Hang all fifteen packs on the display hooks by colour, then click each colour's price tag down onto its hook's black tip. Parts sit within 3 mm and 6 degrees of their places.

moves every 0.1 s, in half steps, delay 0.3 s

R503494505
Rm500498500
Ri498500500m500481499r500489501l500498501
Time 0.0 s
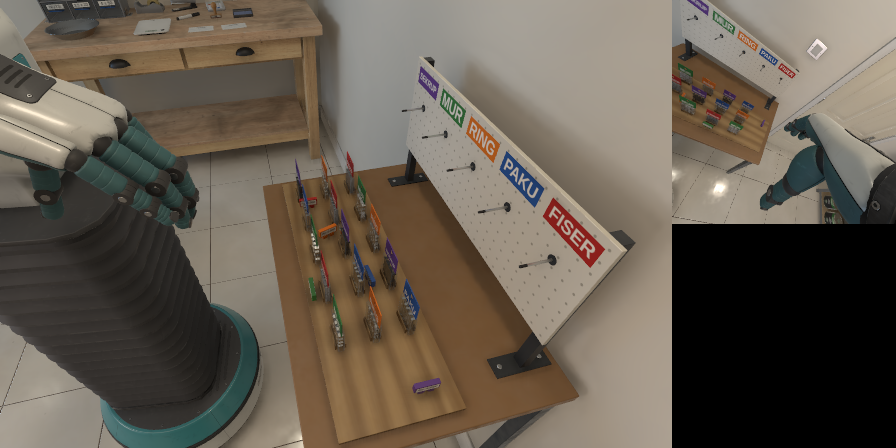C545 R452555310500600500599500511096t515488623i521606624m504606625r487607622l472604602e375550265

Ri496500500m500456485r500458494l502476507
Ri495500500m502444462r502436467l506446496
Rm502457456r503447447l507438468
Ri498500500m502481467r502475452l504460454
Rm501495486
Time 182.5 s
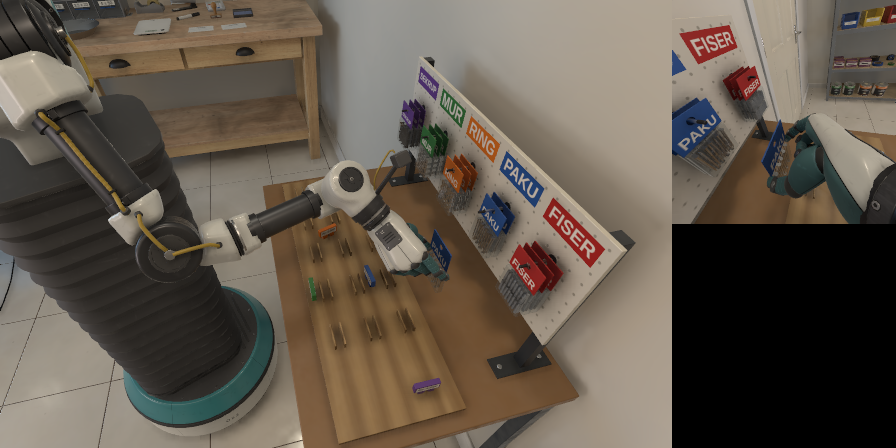C545 R548632358568571516523500403038t515511625i516584625m506544565r491540559l479540553e433611349

R515474514
R508482510t503523496r500502499l500501499
R504488505
R501492502
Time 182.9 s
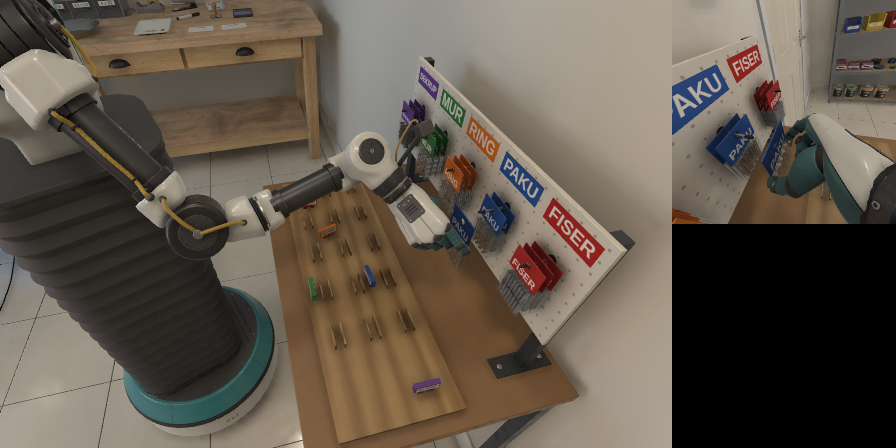C545 R555623363568571516523500403038t515511625i516584625m506545563r490541557l479541552e442609358

hold
hold
hold
hold
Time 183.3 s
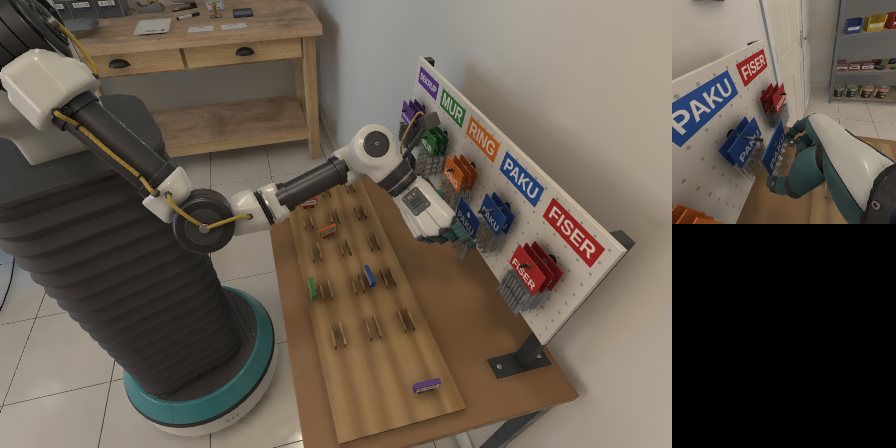C545 R557621365568571516523500403038t516511624i516584625m506545562r490543556l478542551e443608360

hold
R496494501
hold
R496494499
R496496499
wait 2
R506496504500498500500
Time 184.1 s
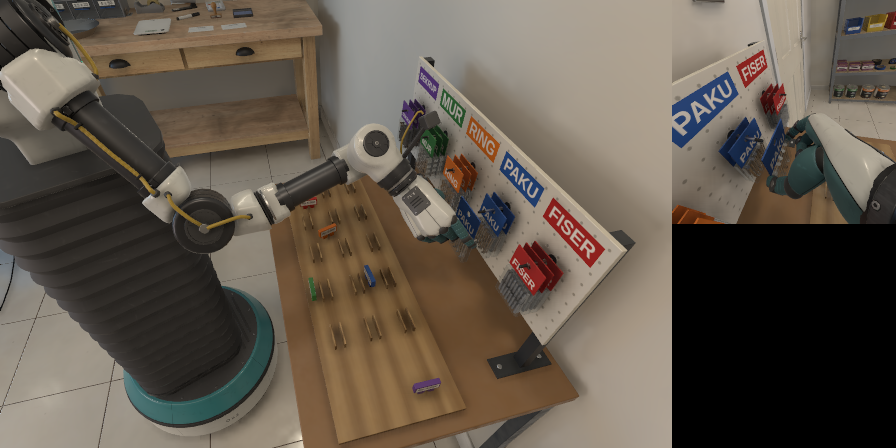C545 R557621365568571516523500403038t516511624i516584625m506545562r490543556l478542551e443608359

R516498510
R523496512
R524496509
R526496508
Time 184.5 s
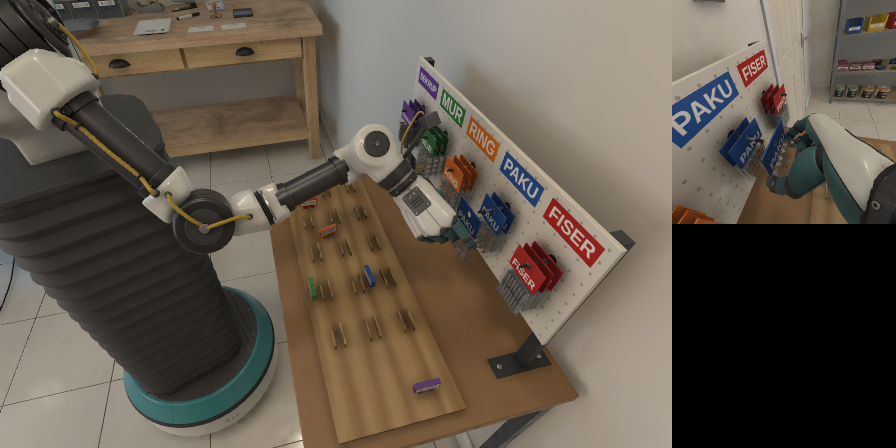C545 R558621365568571517524500403038t516511624i516584625m506545562r490543556l478542551e443608359

R523498507
R516498505
R508500504
R501500502
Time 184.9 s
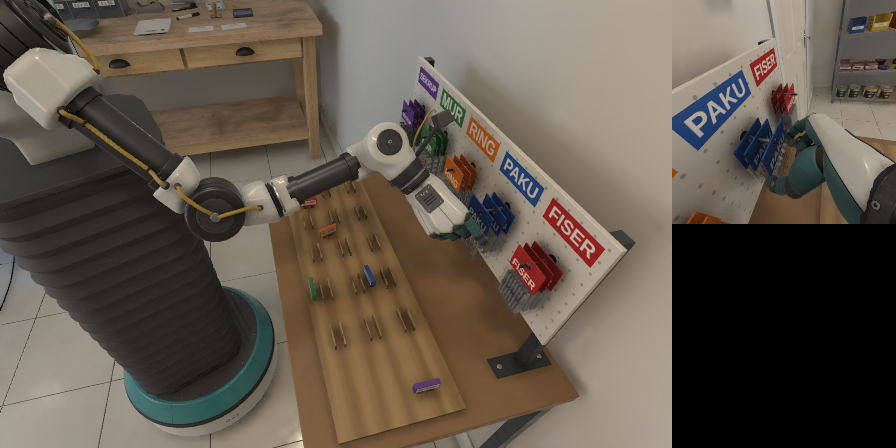C545 R563621367568571517524500403038t516511624i516584625m506545562r490543556l478542551e447606364

hold
hold
hold
Rt501518498i501482498
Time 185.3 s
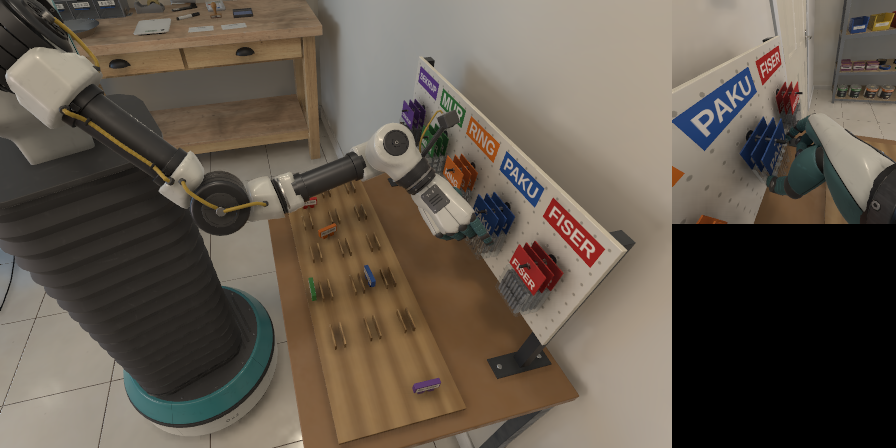C545 R565622367568571517524500403038t516511624i516584625m506545562r490543556l478542551e449605367

R498498501t500507500i500493500
Rt500499500i500501500
Rt500497500i500503500
Rt500496500i500505500
R494496500t500489500i500509500m500499505r500499502l500500502
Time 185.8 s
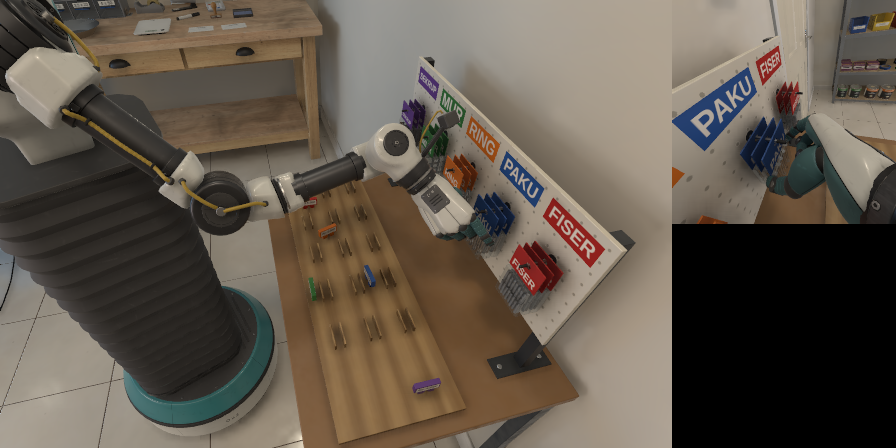C545 R566622367568571517524500403039t516510624i515585625m506545562r490543556l478542551e449605367

R487496498t499491500i500507500m500498507r500498506l501498505
R475494495t499495500i500503500m500498508r500498504l500498503
R455494490i500499500m500500506r500498507l501498505
R432496484m500501505l500500503
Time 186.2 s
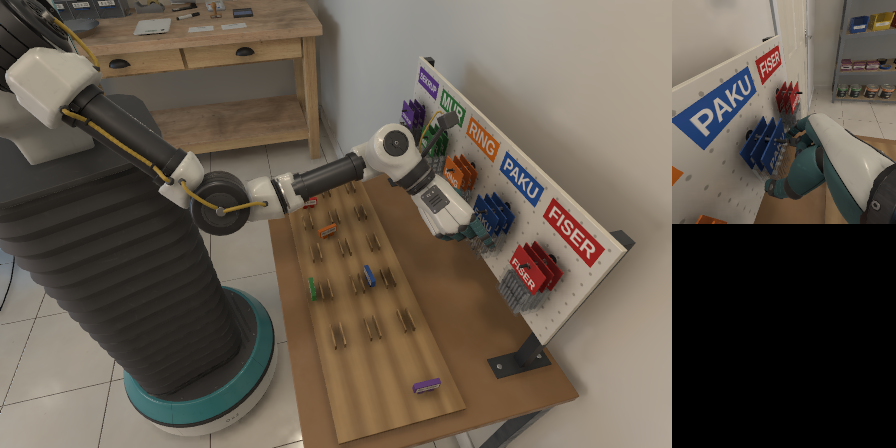C545 R565622367568571517524500403050t516503625i515592626m506544565r490543557l478542552e449605367

R410504483r500499505
R397512487l500500502
R393524493
R394534499
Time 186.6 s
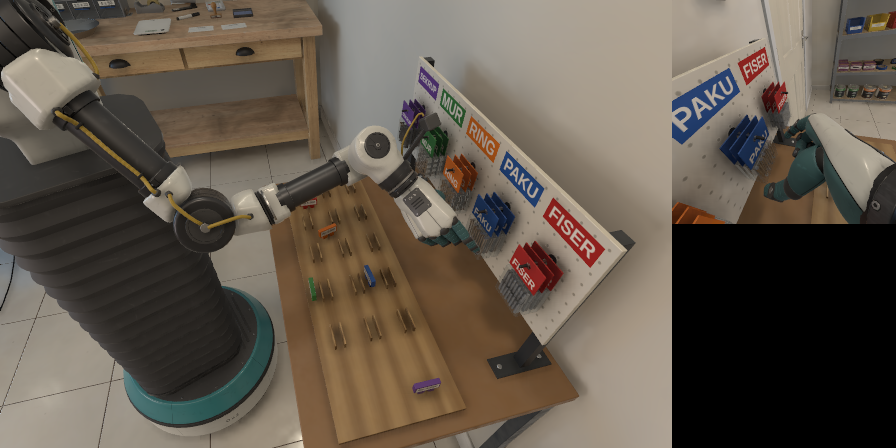C545 R555622365568571517524500403053t515500624i515593626m506543573r490540564l478540557e443608360

R393542501502500499500
R396544504502502499500l500499501
R396544504
R396542504
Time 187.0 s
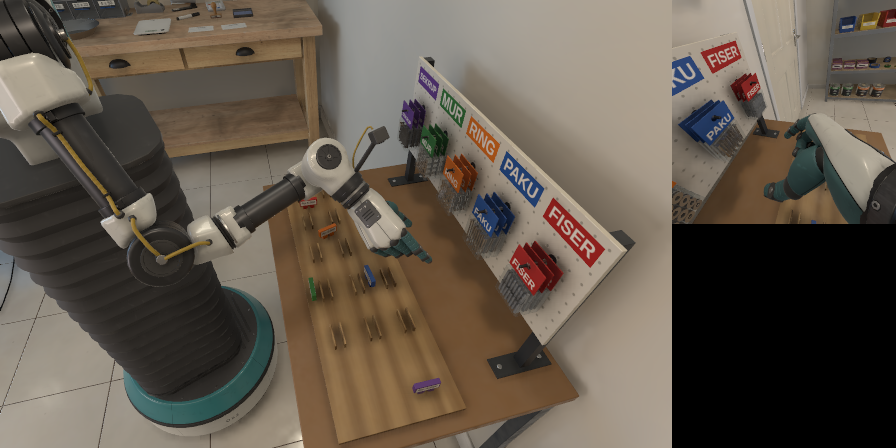C545 R535628363568571517524500403053t515500624i515593626m506544574r490540566l478540559e428613346

R398542504
R398544504500502500500
R399544506
R399544506
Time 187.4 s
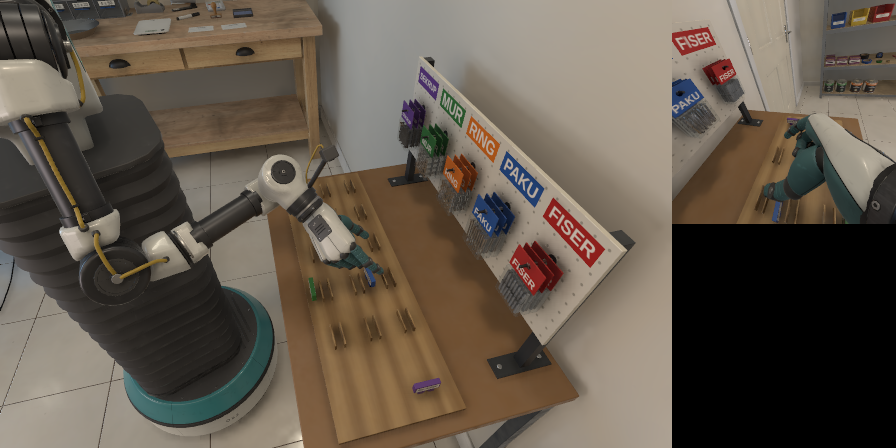C545 R514637364569571517523500403053t515500624i515593626m506544574r490540566l478539560e410617340

R407540505
R415536503
R430530504
R444522503
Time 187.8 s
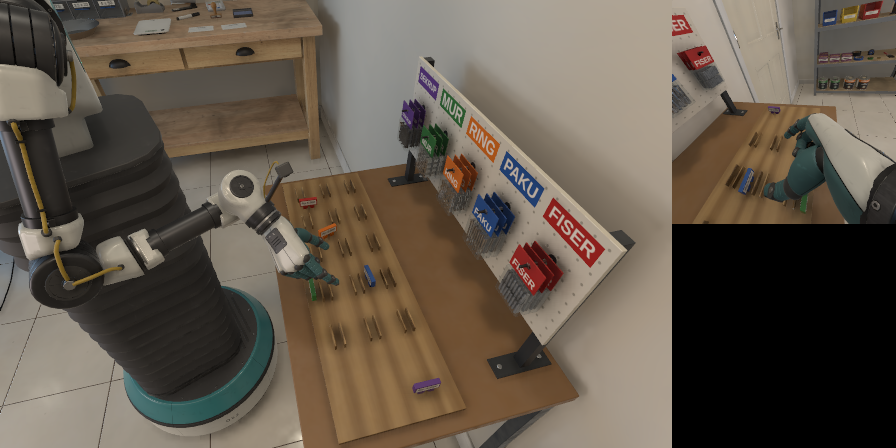C545 R493646364569570516522500402053t515500624i515593626m506544574r490540566l478539560e389619340

R461516504500502500500
R473510502
R484506503500500500500
R490502503
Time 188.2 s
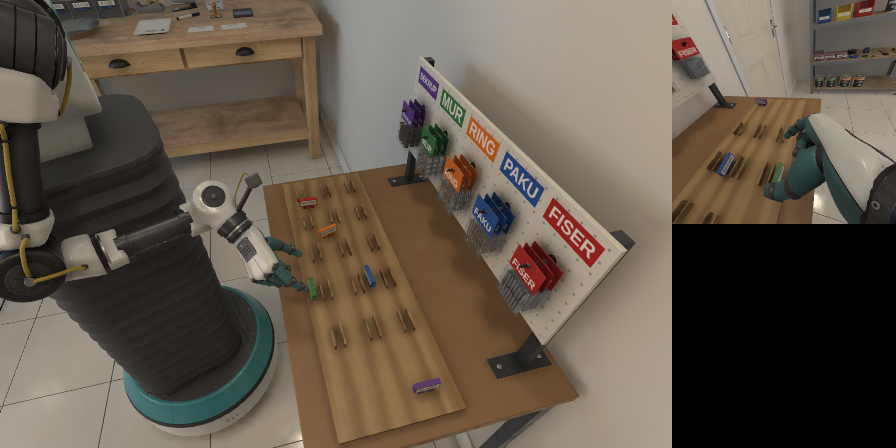C545 R480651364569570516522500402053t515500624i515593626m506544574r490540566l478539560e373617343

hold
hold
hold
hold
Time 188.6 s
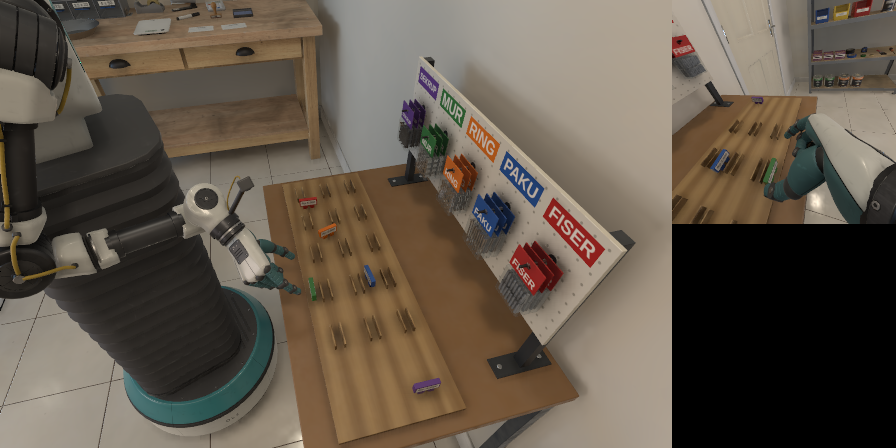C545 R477653364569570516522500402053t515500624i515593626m506544574r490540566l478539560e369616344

hold
R503500503
R504500505
hold
R501498504
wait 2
R503506503t500501500i500499500
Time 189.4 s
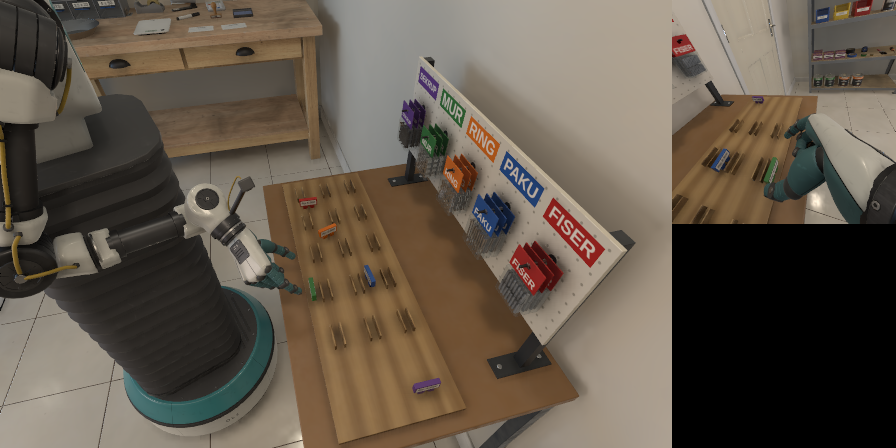C545 R477653365569570516522500402053t515500624i515593626m506544574r490540566l478539560e369616344

R510518505t500507501i500493501m500500499r500501499l501500499
R519534506500502500500t500503500i500497500m500500501r500501500l501500500
R526548508t500508500i500493500m500500499r500500499l501500499
R528552510t500499499i500501499m500500501r500500501l500500501
R526546508t500506500i500493500m500500499r500500499l500500499
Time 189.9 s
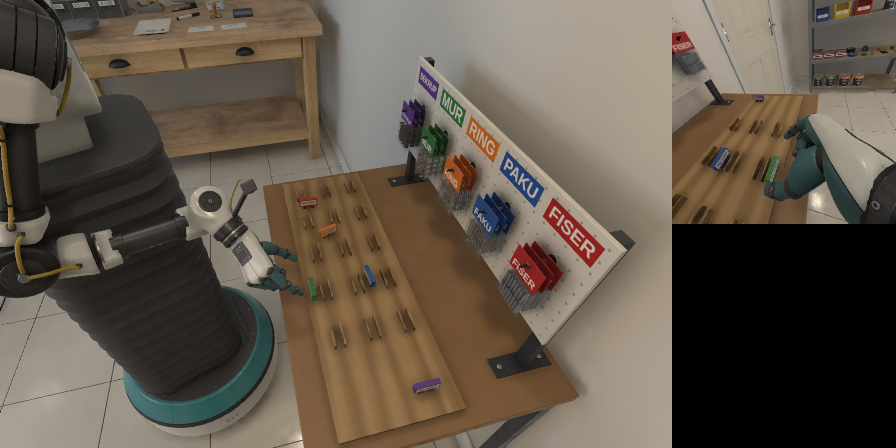C545 R478656365569570516522500402048t515504625i515590626m506544574r490540565l479539559e370617345

R519534506t500497500i500503500m500500501r500500501l500500501
R512524504
R506516504
R503508503
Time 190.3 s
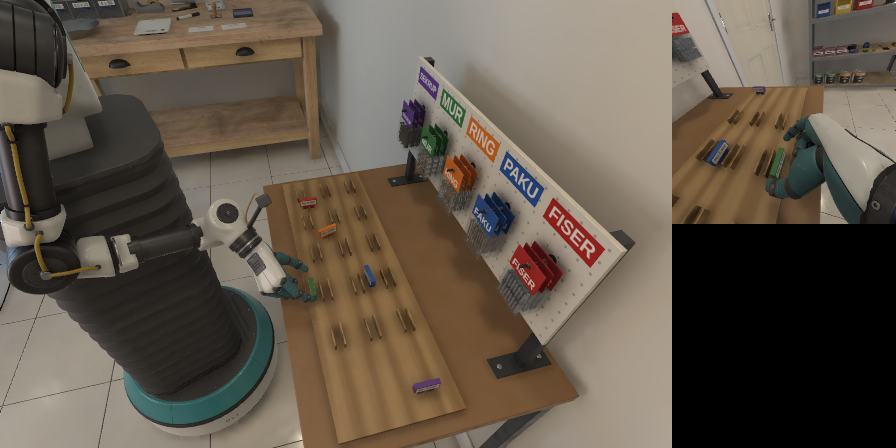C545 R484666366570570515521500402042t515507624i515585626m506544574r490540565l479539559e375620348

hold
hold
R501498502
hold
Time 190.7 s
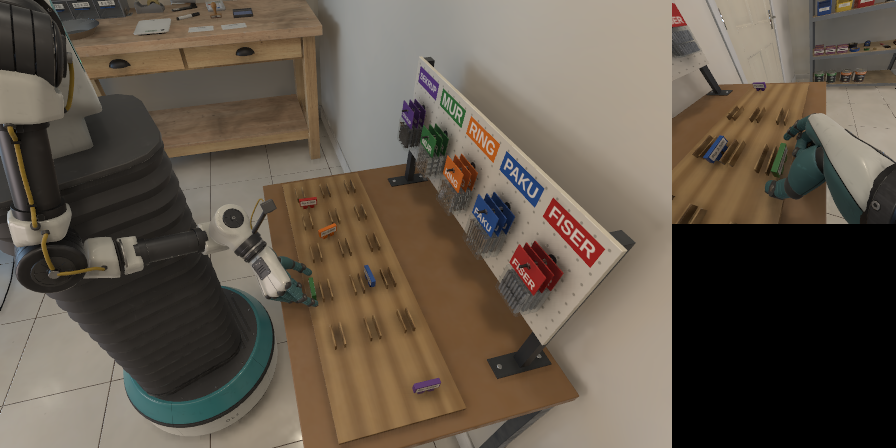C545 R485669366570570515521500402047t515505625i515589626m506544574r490540566l479539560e377621349

hold
R501500502t501511500i500489500
R501502502
Rt500510500i500490500
Rt500509500i500489500
Rt500509500i500495500
Rt500500499i500496499l500500499
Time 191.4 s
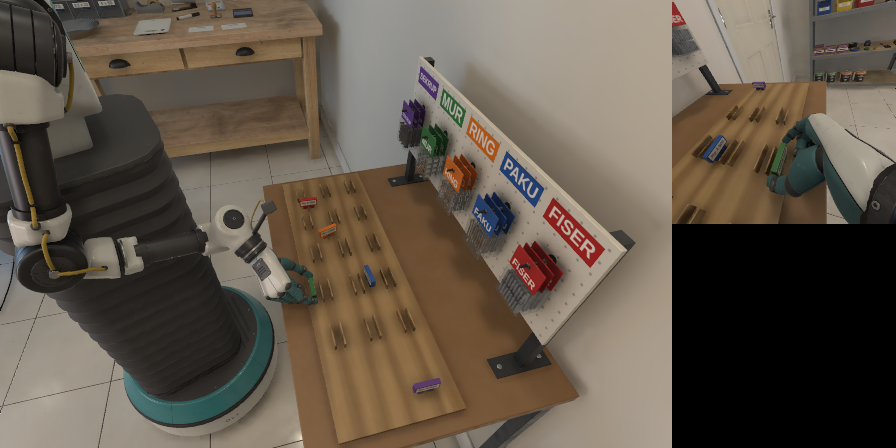C545 R485670366570570515521500402033t516513625i515580626m506544574r490540566l479539560e377621349

Rt500508499i501489498m500500497r500500498l500501498
R499496504t501516497i502480496r500500497l501500497
R499488504498500501500t501521496i502480495m500500497l501500497
R501474504t502524495i503478495m500500497r500500497l501500497
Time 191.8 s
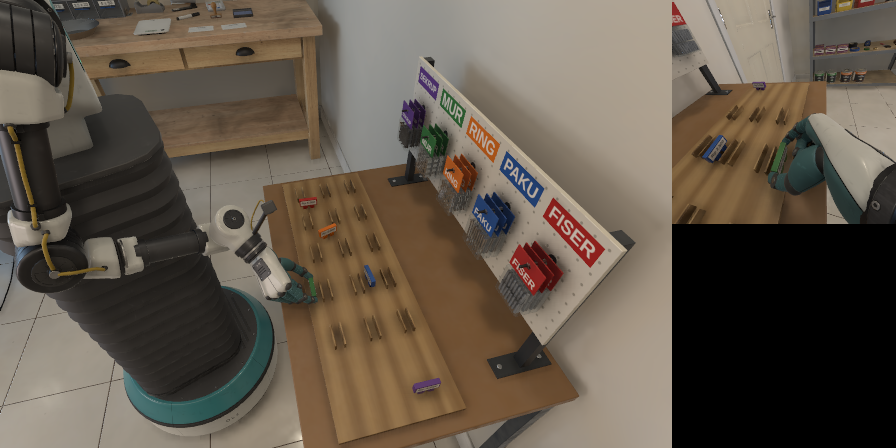C545 R485670366570570515521500402030t515515625i515577626m506544574r490540566l479539560e377621349

R503452503m500500497r500500497
R506430506m500500497l500500498
R518416522m500500497r500500497l500500498
R534412539
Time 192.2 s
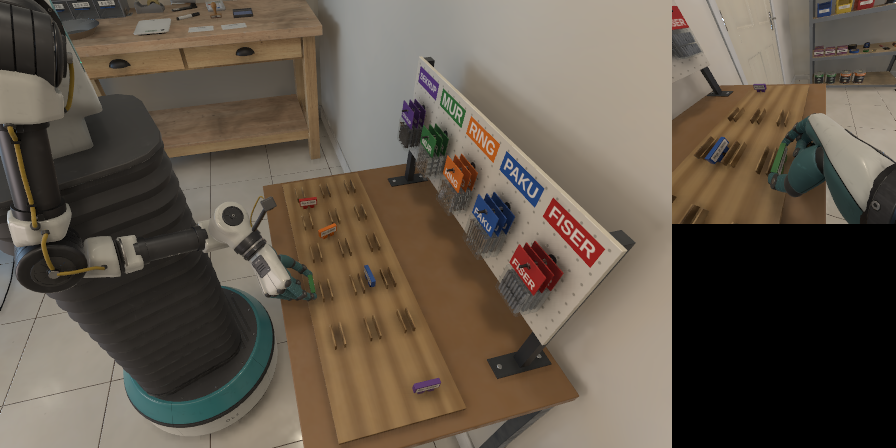C545 R485667367569571515521500402029t515516624i516575625m506544570r491540563l479539556e377621349

R553420559m500500497r500500497l500501498
R562428568
R566432573498498501500m500500497r499501498l500501498
R565434571
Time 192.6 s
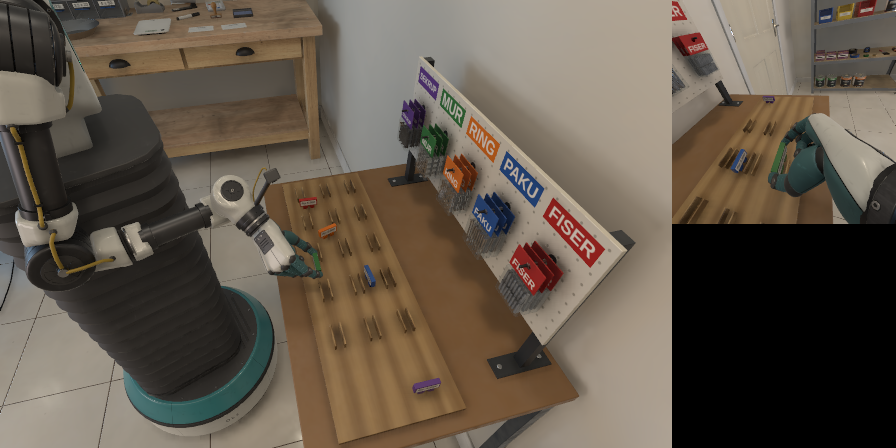C545 R489651371569571515521500402028t515516624i516575625m506544567r491540560l479539554e380622351

R565434571
R565434569i501477495m500501499r500501499l500501499
R565434571502498499500
R563434570
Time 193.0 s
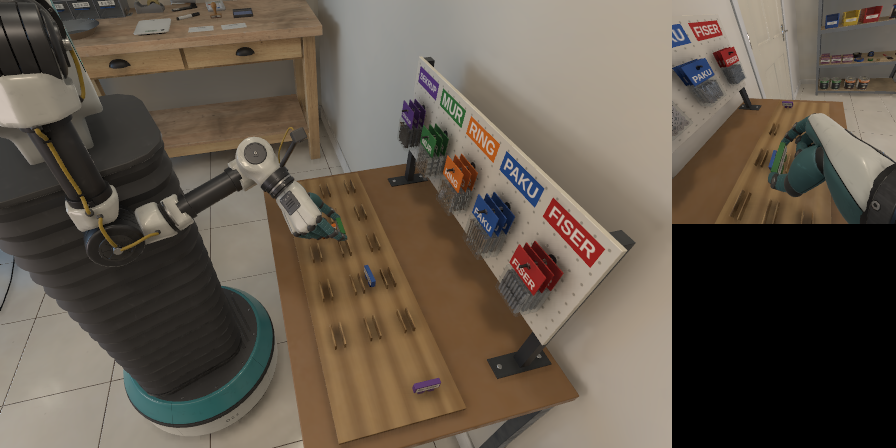C545 R503638385569571515522499402028t515516624i516575625m506544564r490541557l479540552e393626368

R563434570r500502499
R563432570
R563434572500498500500
R563434570
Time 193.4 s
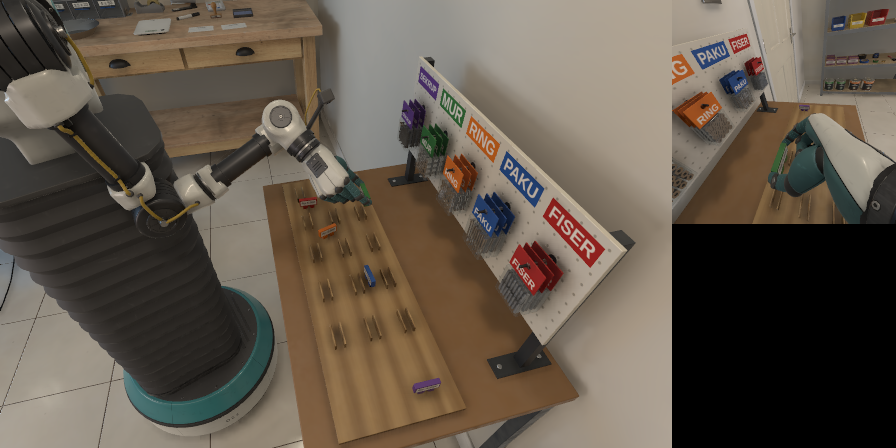C545 R516625399569571516522500403029t515516624i514575626m506545563r490541557l478541551e409625385

R559436565
R551442559
R541450550
R532460540
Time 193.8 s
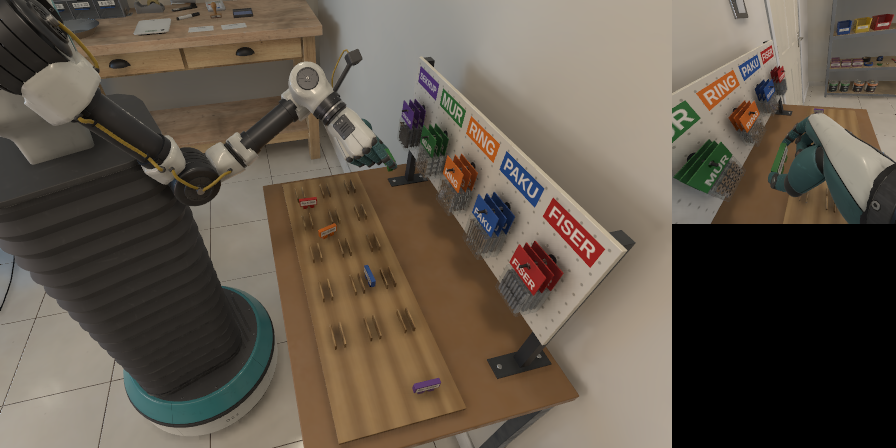C545 R529612413568571516523500403029t515516624i514575626m506545563r490543556l478541551e424617400

R522470529
R515478520
R508486512
R504490507
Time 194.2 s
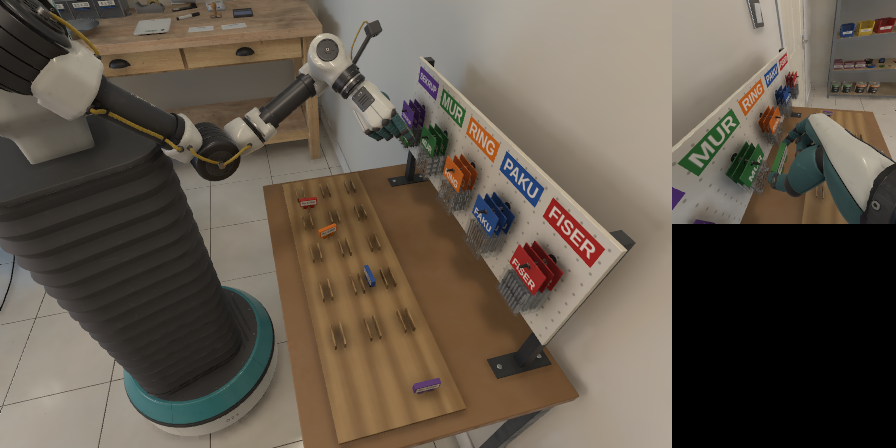C545 R538604422568571516523500403029t515516624i514575626m506545563r490543556l478541551e434608409

R499494503500498500500
R498494501
hold
hold
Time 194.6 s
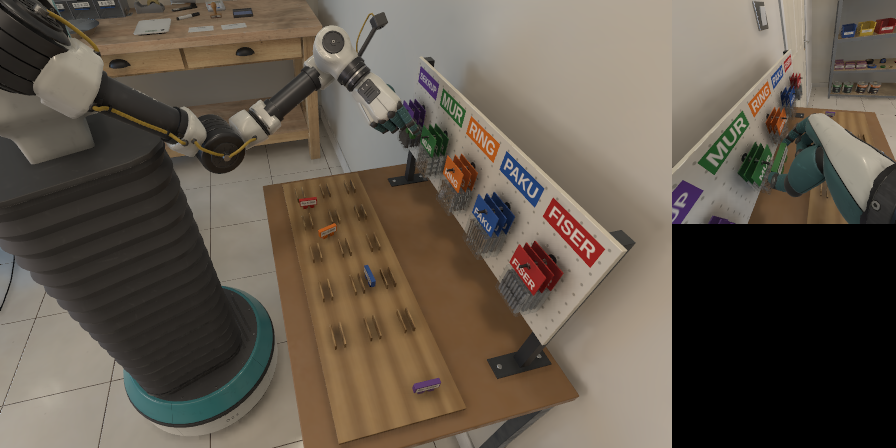C545 R540602425568571516523500403029t515516624i514575626m506545563r490543556l478541551e437605412

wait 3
R493496498
hold
R494496500
hold
R496496501
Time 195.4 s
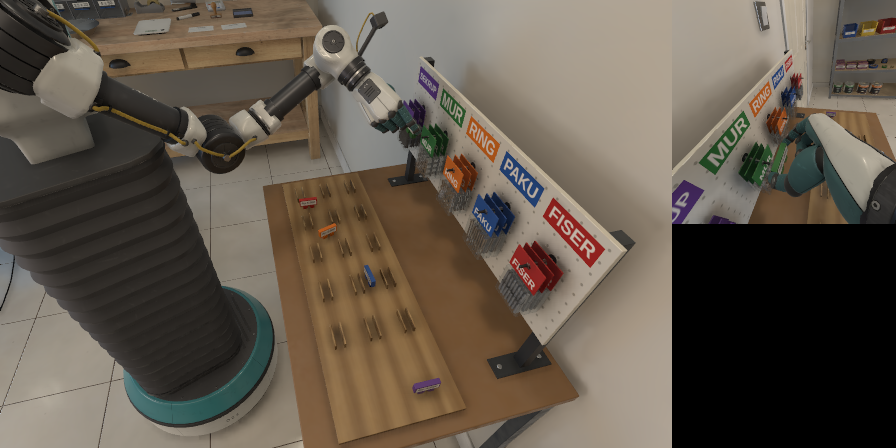C545 R540601425568571517524500403029t515516624i514575626m506545563r490543556l478541551e437605411

hold
R500496500
R509496503499500498500
R523496505499498496500t500522495i503477494
R537496509499496496500
R539500510499496496500
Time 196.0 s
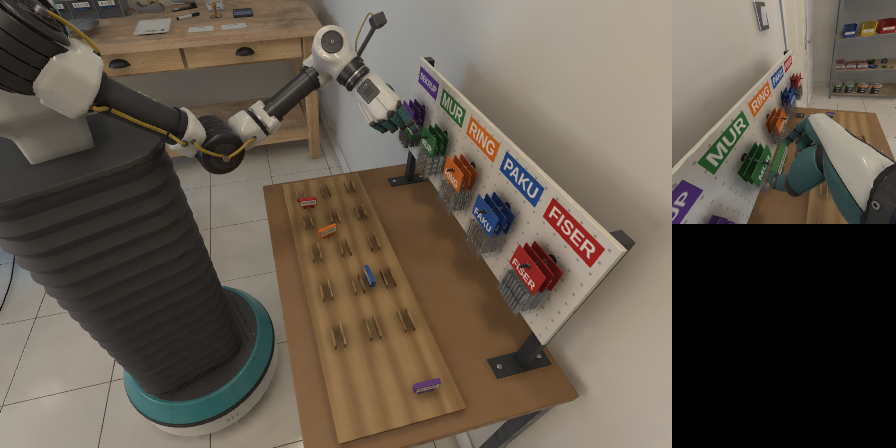C545 R540601424568571517524500403029t515516624i514575626m506545563r490543556l478541551e437605411

R528508508
R512518504
R501520502
R496520501
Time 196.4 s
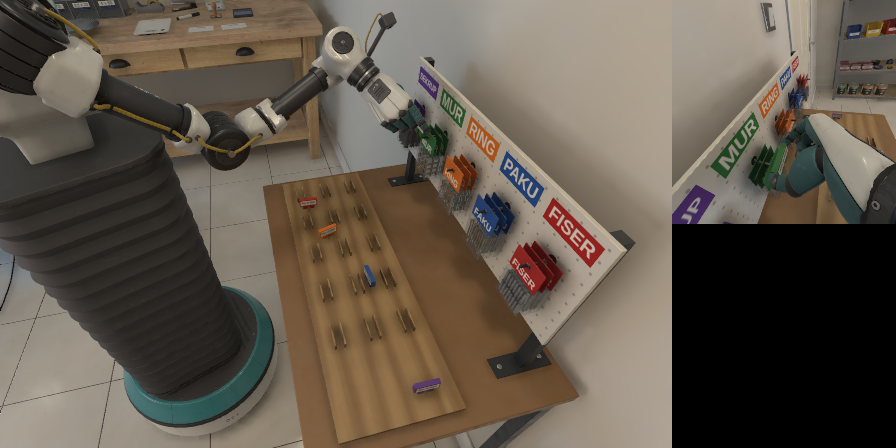C545 R546602426569570517526498403029t514516624i514575625m506545563r490543556l478541551e441602411

R496514501
R498508501
hold
R496504501500500500500
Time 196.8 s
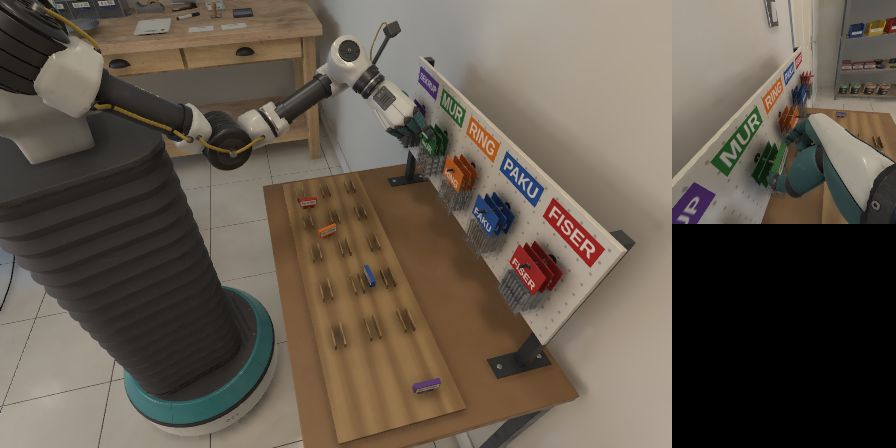C545 R548606426570570518526498403029t514516624i514575625m506545563r490543556l478541551e441603411

hold
hold
R496510501t500527494i504474493
R496516501t501533491i505469490
R496524501t501534491i505468489
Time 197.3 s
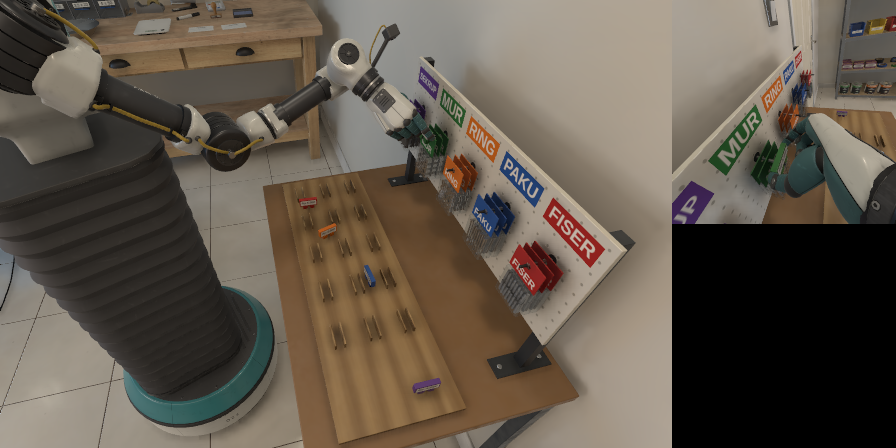C545 R548606426570569518526498403029t516516624i514575625m506545563r490543556l478541551e441603410

R498530501
R501532502t498533491
R501534502
R501534502t499534491i501468489
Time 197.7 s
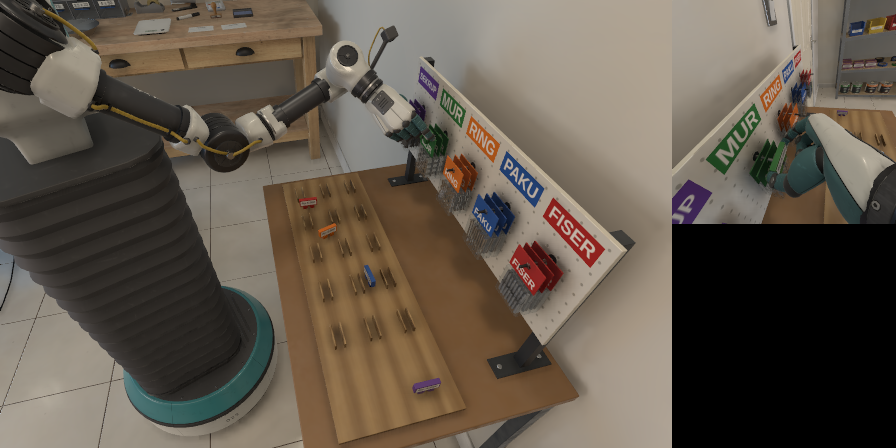C545 R548607426571568518526498403029t518516624i518574625m506545563r490543556l478541551e440603410

R501530504
R501512504
R501494504
R501488504
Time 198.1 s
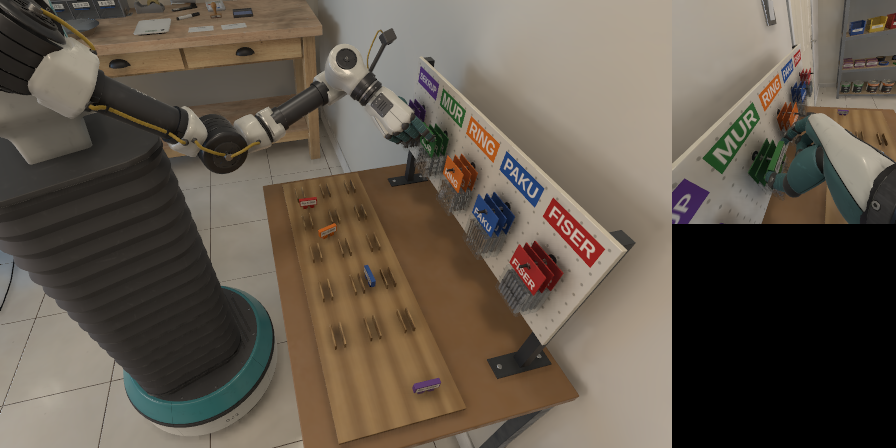C545 R548608426572567518526498403029t520515624i518574625m506545563r490543556l478541551e440604410

R499484503
hold
Rt503534491
hold
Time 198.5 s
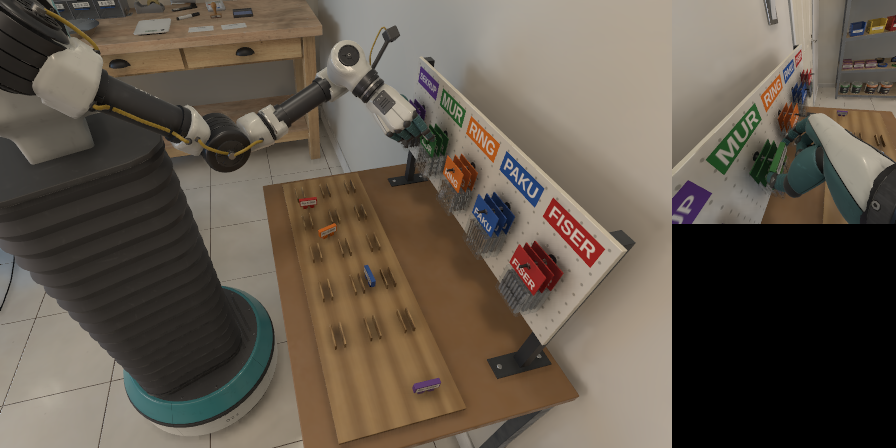C545 R548607426570569518526499404029t517515624i516574625m506545563r490543556l478541551e440603410

hold
hold
hold
Rt503526494i503475493
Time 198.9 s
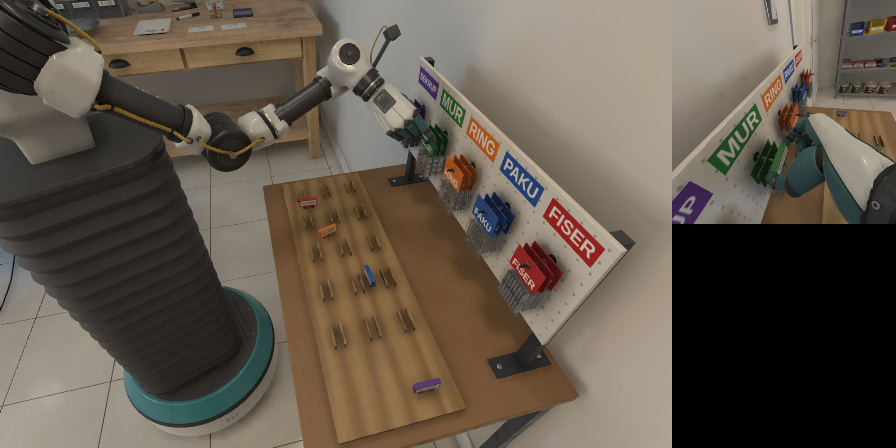C545 R549607426570570518526499403029t516516624i515574625m506545563r490543556l478541551e441603410

R496492501t501509499i501491499
Rt500499500i500501500
Rt500497500i500503500
Rt501495500i501504500
R494498500t501486500i501515500m500499505r500498504l500500503
R487500498t500489500m500498507r500499504l500499503
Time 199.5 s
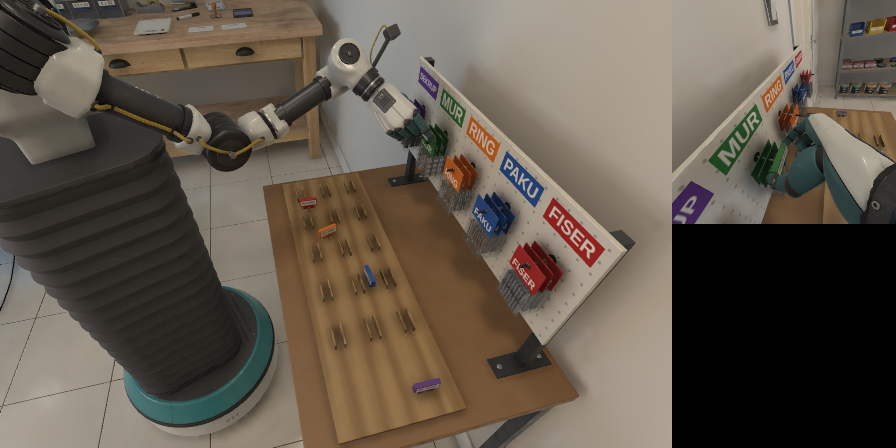C545 R549606426570569518526498403031t515514624i515576625m506545563r490543556l478541551e440603410

R473498494t499494500i500509500m500498508r500498507l501498506
R450498489500498500500m500500506l500499504
R431500483500496500500m500501504r500500504l500500503
R428510479500488500500t500501500r500500502l500500502
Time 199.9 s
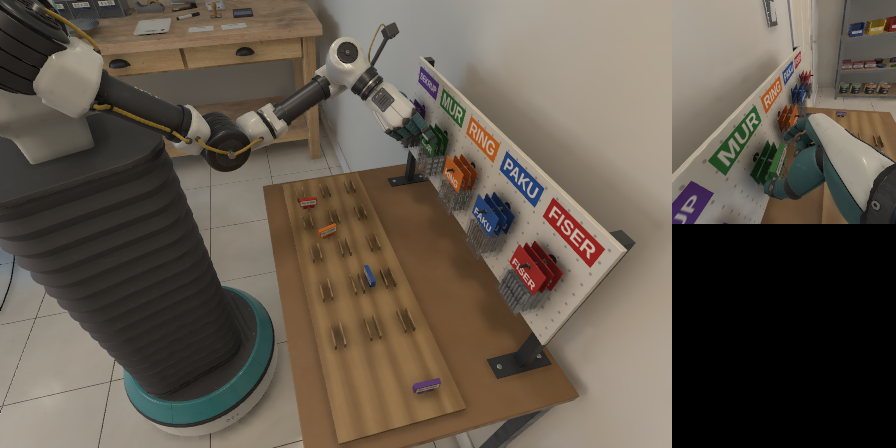C545 R547606426570569518526498403049t516503624i515590626m506543568r490542559l478541554e440603410

R434518477500478500500r500500502
R451528478500470500500m500500501
R464532480498464501500l500500501
R471534482498462501500r500500501
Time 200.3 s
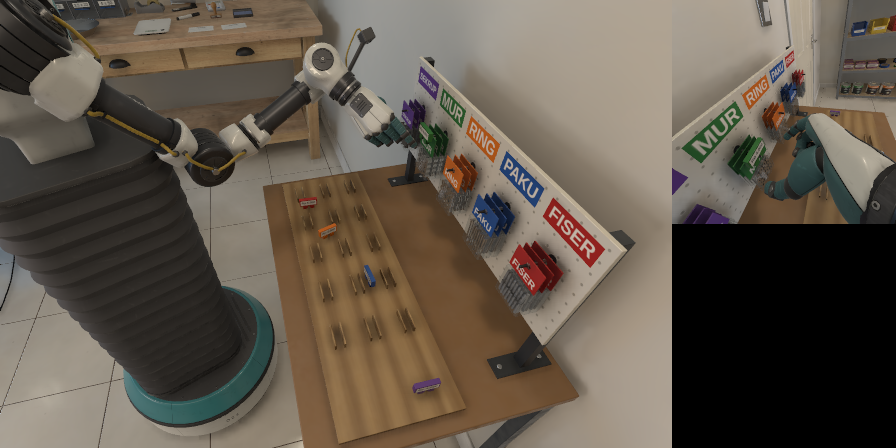C545 R535607423569569522532499405049t515503624i515590626m506544573r490541564l478540558e431611408

R472532484500460500500
R472530484500462500500l501499501
R474530483500462500500
R474530483500460500500
